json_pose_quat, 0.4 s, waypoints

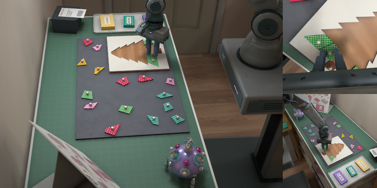R 449 -102 38, 0 0 -100, 81 -58 0, 20. Camera 600 1119 924, -7 -74 -67, -100 7 3
{"arm": {"position": [0.449, -0.102, 0.038], "rotation": [0.000, 0.889, 0.458, 0.000], "gripper": 0.020}}

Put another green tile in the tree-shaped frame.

{"arm": {"position": [0.455, -0.085, 0.062], "rotation": [0.002, 0.895, 0.447, -0.003], "gripper": 0.024}}
